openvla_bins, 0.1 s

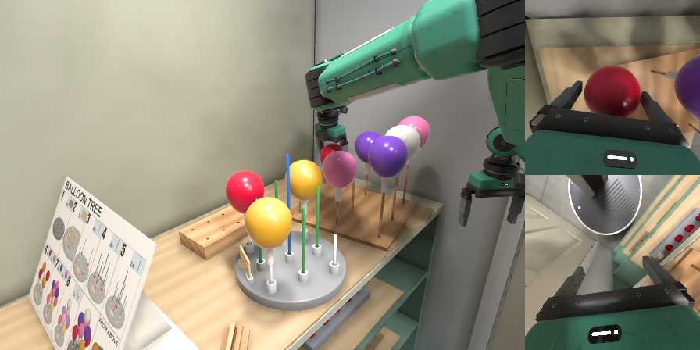R 557 109 818, 5 92 39, -100 5 1, 110. L 258 -71 1209, 21 86 47, 52 31 -80, 110. Base. Camera 569, -5 -92 -39

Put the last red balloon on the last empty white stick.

128 128 128 128 128 128 255 128 128 128 128 128 128 255 128 128 128
